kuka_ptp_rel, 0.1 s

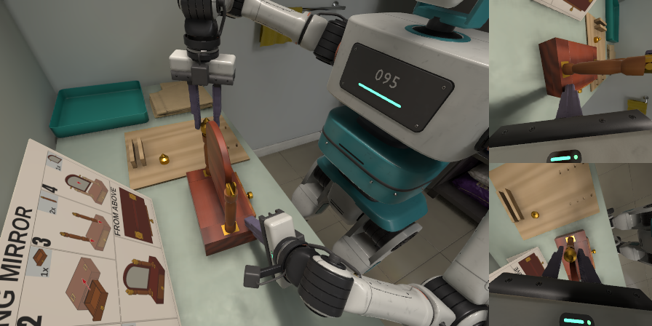R joints 109 49 -94 107 -75 96 -1, 431 -216 1035, 1 0 -100, -86 51 -1, 36. L joints 19 17 -21 107 -109 88 37, 407 2 879, -2 -80 -60, -2 -60 80, 0. Torso joints 362. Base. Camera 576 244 1367, -35 -62 -70, -89 45 6

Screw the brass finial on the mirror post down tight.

R: PTP_REL {A1 -0.47, A2 -0.04, A3 0.49, A4 -0.26, A5 -0.04, A6 0.28, A7 -5.11}
